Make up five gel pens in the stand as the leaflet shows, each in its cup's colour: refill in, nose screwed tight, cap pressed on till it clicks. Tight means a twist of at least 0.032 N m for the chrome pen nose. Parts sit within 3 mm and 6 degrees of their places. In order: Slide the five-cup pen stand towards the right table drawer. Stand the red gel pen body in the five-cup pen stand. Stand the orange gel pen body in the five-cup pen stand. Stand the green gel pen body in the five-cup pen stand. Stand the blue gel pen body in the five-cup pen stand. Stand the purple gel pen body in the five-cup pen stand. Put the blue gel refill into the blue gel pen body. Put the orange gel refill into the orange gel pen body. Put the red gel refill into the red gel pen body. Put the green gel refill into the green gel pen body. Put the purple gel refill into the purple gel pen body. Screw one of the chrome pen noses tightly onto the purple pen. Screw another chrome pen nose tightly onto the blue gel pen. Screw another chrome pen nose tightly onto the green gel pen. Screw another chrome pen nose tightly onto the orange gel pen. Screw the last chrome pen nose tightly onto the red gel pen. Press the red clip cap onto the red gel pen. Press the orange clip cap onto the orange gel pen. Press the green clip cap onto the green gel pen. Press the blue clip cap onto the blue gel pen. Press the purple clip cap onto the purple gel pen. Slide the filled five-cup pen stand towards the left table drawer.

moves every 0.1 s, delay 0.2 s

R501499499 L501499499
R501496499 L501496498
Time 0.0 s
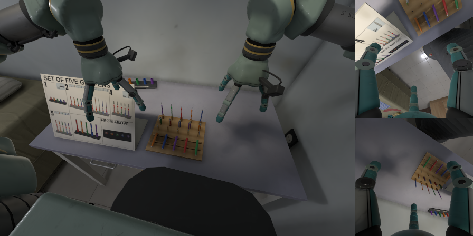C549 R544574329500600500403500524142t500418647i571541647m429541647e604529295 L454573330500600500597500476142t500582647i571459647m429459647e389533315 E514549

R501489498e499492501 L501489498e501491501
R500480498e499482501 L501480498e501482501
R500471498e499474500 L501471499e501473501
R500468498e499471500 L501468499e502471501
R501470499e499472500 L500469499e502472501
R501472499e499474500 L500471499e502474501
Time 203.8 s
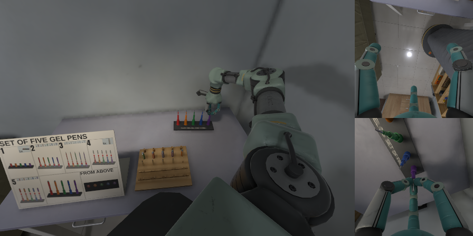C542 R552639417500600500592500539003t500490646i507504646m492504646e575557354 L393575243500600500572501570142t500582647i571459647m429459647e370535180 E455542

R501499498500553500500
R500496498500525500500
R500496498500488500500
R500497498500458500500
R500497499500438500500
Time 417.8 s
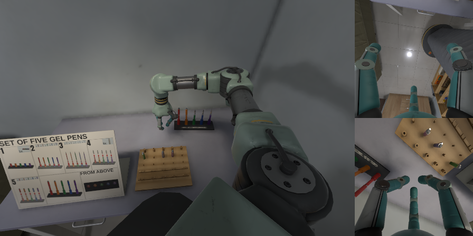C542 R480631377500600500409500457022t500481646i516510647m484509646e547561362 L393575243500600500572501570142t500582647i571459647m429459647e370535179 E455542

R461511454500438500500
R462510456500440500500
R465510459500444501500
R474513469500457501500
R484517480500474501500
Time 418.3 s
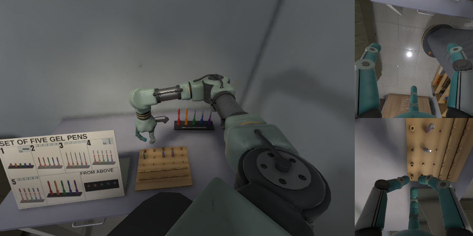C542 R463636358500600500477500403022t500481646i516510647m484509646e531568361 L393575243500600500572501570142t500582647i571459647m429459647e371535179 E455542

R494515491500488500500
R499509497
hold
hold
hold
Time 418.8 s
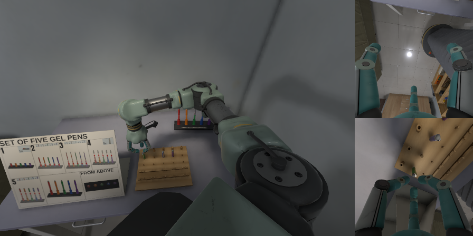C542 R457642352500600500508500400022t500481646i516510647m484509646e527573360 L393575243500600500572500570142t500582647i571459647m429459647e371535179 E455542

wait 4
R501499500
hold
R501499500
hold
hold
R502505500501499500500
R503511500
R503519499
R502523499
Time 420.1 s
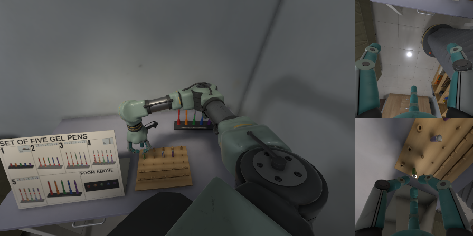C542 R458643352500600500508500400022t500481646i516510647m484509646e527574360 L393575243500600500572500570142t500582647i571459647m429459647e371535179 E455542

R501522499
R501517499
R501510499
hold
hold
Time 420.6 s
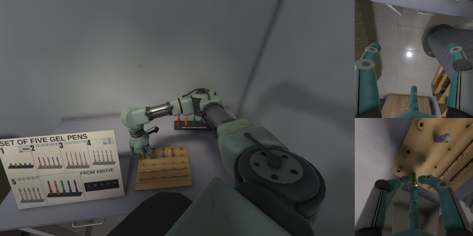C542 R458652352500600500509500400022t500481646i516510647m484509646e527579359 L393575243500600500572500570142t500582647i571459647m429459647e371535179 E455542

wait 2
Rt500505500i496498500m503498500
hold
Ri496497500m503498500
Rt500505500i496497500m504498500
Ri496497500
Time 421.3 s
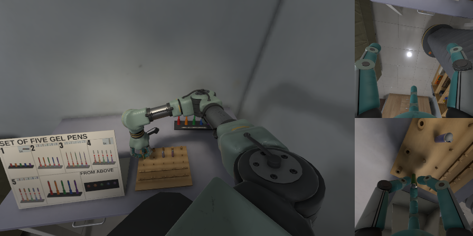C542 R458652352500600500509500400015t500485646i513508647m486508646e527579359 L393575243500600500572500570142t500582647i571459647m429459647e371535179 E455542

Rt500505500i495498500m504498500
Rt500501500i498499499m501499500
Rt500506497i492495495m508495496
Rt500511493i485491489m515491490
Rt500515491i481489487m519489487
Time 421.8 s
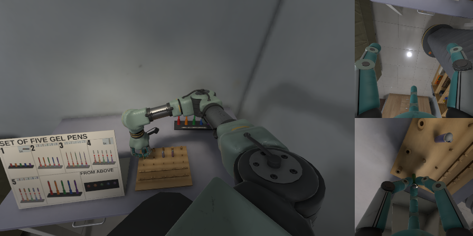C542 R458652352500600500509500400009t500489647i510506647m488507647e527579359 L393575243500600500572500570142t500582647i571459647m429459647e371535179 E455542

Rt500513492i482490488
Ri483491489m518490488
hold
hold
R501494500
R501485500
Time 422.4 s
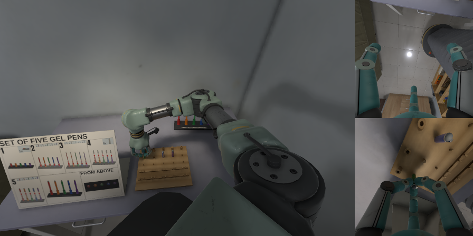C542 R458652352500600500509500400006t500490645i510505646m489506646e527579359 L393575243500600500572500570142t500582647i571459647m429459647e371535179 E455542

R504474502500504501500
R509467507500511501500
R519466517500524500500
R531471527500540500500
R540476535499552500500
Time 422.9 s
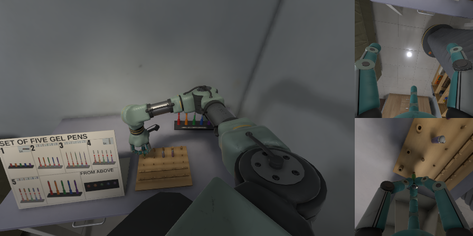C542 R460644354499600501501501400006t500490645i510505646m489506646e530573361 L393575243500600500572500570142t500582647i571459647m429459647e371535179 E455542

R544479540499559500500
R545480541499561500500
R545480541500561500500
R545480541500561500500
R545479541500561500500
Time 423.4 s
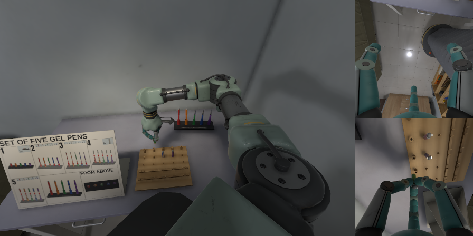C542 R476635369499600500432500427006t500490645i510505646m489506646e547564361 L393575243500600500572500570142t500582647i571459647m429459647e370535179 E455542

R546479541500561500500
R546479542500560500500i482492489m519491488
R547480542500560500500
R547479542500561500500
R547479543500561500500
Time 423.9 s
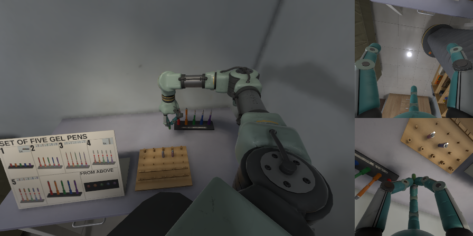C542 R495627387500600500400500507006t500490645i509505646m489506646e561558359 L393575243500600500572501570142t500582647i571459647m429459647e370535179 E455542

R548479543500561500500
R548479543500561500500e508488497 Le500500503
R548478543500561500500e504489498
R545481540500557500500e499491500
R540485535500551500500e494494502
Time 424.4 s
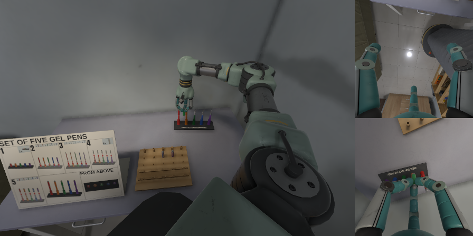C542 R514619405499600500442500582006t500490645i509505646m489506646e567553357 L393575243499600500572501570142t500582647i571459647m429459647e370535179 E455542

R530495526501539500500e492498504
R518508515501524499500e492502503
R508513506
R502510501
hold
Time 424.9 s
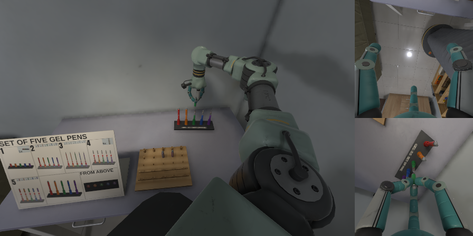C542 R528617417500600500499500600006t500490645i509505646m489506646e566552357 L393575243499600500572501570142t500582647i571459647m429459647e370535179 E455542

hold
hold
R500498498
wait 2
R500498498500500501500
R500499498
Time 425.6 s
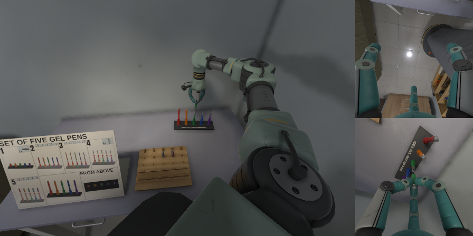C542 R528619418500600500500500600006t500490645i509505646m489506646e566553357 L393575243499600500572501570142t500582647i571459647m429459647e370535179 E455542

R500504497
R499510496
R499515496t500512494i482493489m519490487
R499518497
R500519498
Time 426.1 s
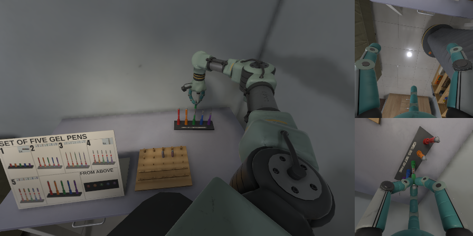C542 R528623417499600500500500600006t500490646i509505646m489506646e566554357 L393575243499600500572501570142t500582647i571459647m429459647e370535179 E455542

R500519498
R500518498
R500516498
R500512499
R500507498
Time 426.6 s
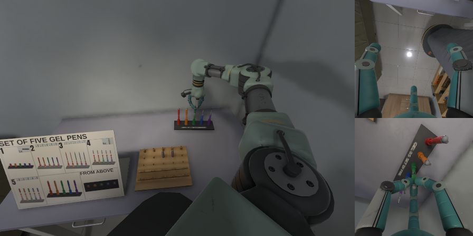C542 R528630417499600500500500600006t500490646i509505646m489506646e565557357 L393575243499600500572501570142t500582647i571459647m429459647e370535179 E455542

R500504499501501500500
R500502498
R501503498
R501504498
hold
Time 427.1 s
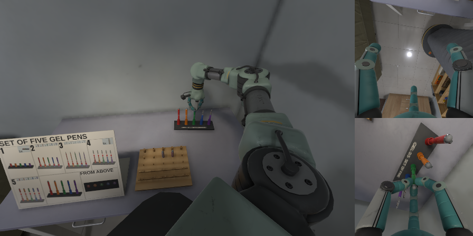C542 R528633417499600501501499600006t500490646i509505646m489506645e565558358 L393575243499600500572501570142t500582647i571459647m429459647e370535179 E455542

hold
hold
R501504499
hold
R501505498
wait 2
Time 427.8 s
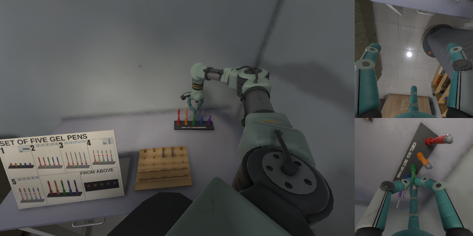C542 R528633417499600501501499600006t500490646i509505646m489506645e565558358 L393575243500600500572500570142t500582647i571459647m429459647e370535180 E455542

hold
R501499500500500500500
hold
hold
hold
R500500498
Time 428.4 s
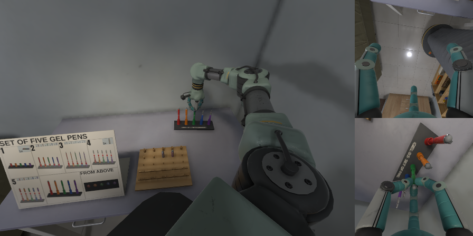C542 R527633417499600501501499600006t500490646i509505646m489506645e565558358 L393575243500600500572501570142t500582647i571459647m429459647e370535179 E455542

R500498499
hold
hold
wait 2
R501499498t500507496i490496495m511495494
Rt500501500i499500500m501499500
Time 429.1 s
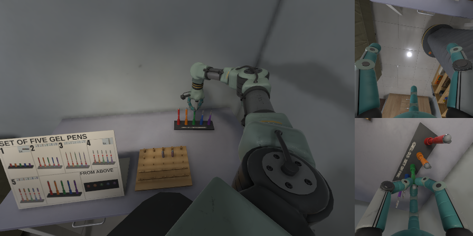C542 R528633417499600501501499600007t500490646i510506646m488506646e564558358 L393575243499600500572501570142t500582647i571459647m429459647e370535179 E455542

Rt500499500i501501500m499500500
Rt500497500i502501500m498501500
Rt500496499i503501499m497501499
Rt500494500i504503500m496502500
Rt500494500i504503500m496503500
Rt500496501m499502501
Rm500501501
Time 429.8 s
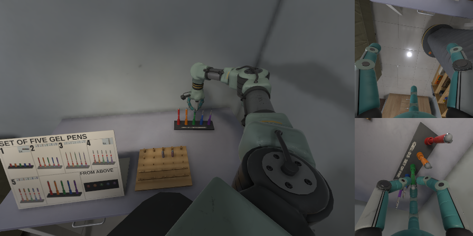C542 R528633417499600501501499600019t500483646i514508646m484509646e565558358 L393575243499600500572501570142t500582647i571459647m429459647e370535179 E455542

Rm500500501
R500495498
R501489498499500500500
R500479496499498500500
R499467494500495500500i501500500
R493465488500485500500
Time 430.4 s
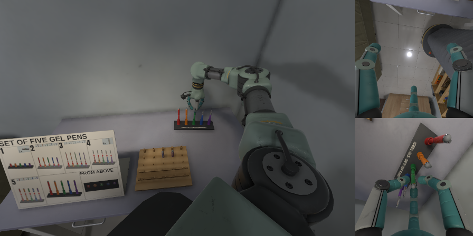C542 R528630417499600500501500600022t500481646i516509646m483510647e565557357 L393575243499600500572501570142t500582647i571459647m429459647e370535179 E455542

R486476478500469500500
R479492468500454499500
R474503462500445499500
R471508460500441500500
R471509458500439500500
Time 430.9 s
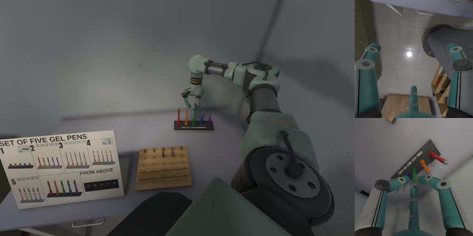C542 R522623408500600501456499590022t500481646i517509646m483510647e569555356 L393575243499600500572501570142t500582647i571459647m429459647e370535179 E455542

R471509458500438500500
R471510458500438500500e495505502
R471510458500438500500e492504503
R471510457500438500500
R470510457500438500500
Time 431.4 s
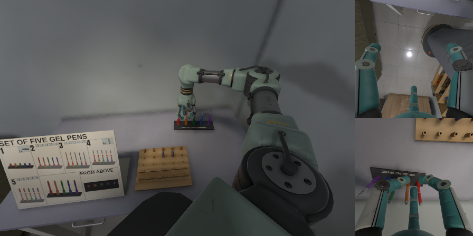C542 R509627391500600500402499522022t500481646i517509646m483510647e570558356 L393575243500600500572501570142t500582647i571459647m429459647e370535179 E455542

R470510456500439500500
R470511456500439500500
R470510456500438500500
R469510456500438500500
R469510456500438500500
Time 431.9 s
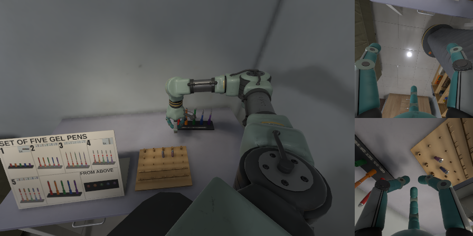C542 R496632374500600500422500437022t500481646i517509646m483510647e564561358 L393575243500600500572501570142t500582647i571459647m429459647e370535179 E455542

R470510457500440500500
R473510460500444500500
R478512467500454500500
R486516478500470500500
R493516488500484501500
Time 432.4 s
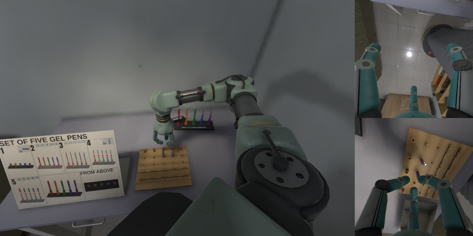C542 R484638356500600500500500400022t500481646i517509646m483510647e554567360 L393575243500600500572501570142t500582647i571459647m429459647e370535179 E455542

hold
R500504498
hold
hold
hold
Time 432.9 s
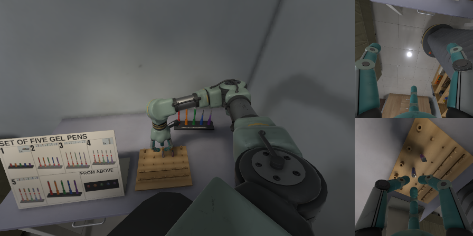C542 R482642354499600500509500400022t500481646i517509646m483510647e552570360 L393575243500600500572501570142t500582647i571459647m429459647e370535179 E455542

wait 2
R501505500e496499501
R501511501500500499500e495504500
R501519501e494509499
R501523500
R501522499
R501517499
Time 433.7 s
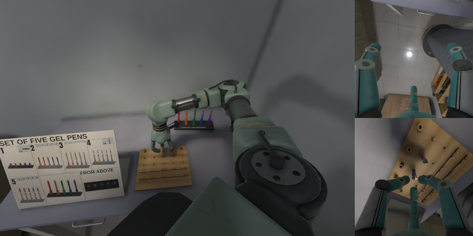C542 R482646354500600500509500400022t500481646i517509646m483510647e551572360 L393575243500600500572500570142t500582647i571459647m429459647e370535179 E455542

R501510499
hold
hold
hold
hold
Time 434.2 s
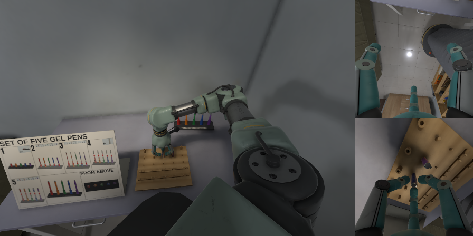C542 R482652354500600500509500400022t500481646i517509646m483510647e550575359 L393575243500600500572501570142t500582647i571459647m429459647e370535179 E455542

Rt500505500i497498500m504497500
hold
Rt500505500i496498500m505497500
Rt500505500i496498500m505498500
Rt500505500i496498500m505498500
Rt500505500i496498500m505497500
